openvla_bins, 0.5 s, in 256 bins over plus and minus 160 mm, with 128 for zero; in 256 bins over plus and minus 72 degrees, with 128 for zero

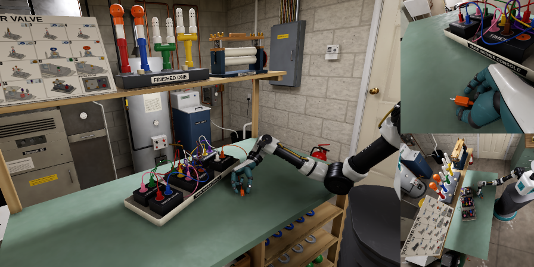R 171 233 931, -1 90 -44, -99 3 10, 16, tips 15 25 124, 15 69 126, 6 44 74, -10 40 66, -21 39 59. Base. Camera 547, -6 -94 -32

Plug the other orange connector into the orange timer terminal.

128 128 128 128 128 128 11 128 134 128 129 120 128 128 128 128 128 128 128 128 128 128 128 128 128
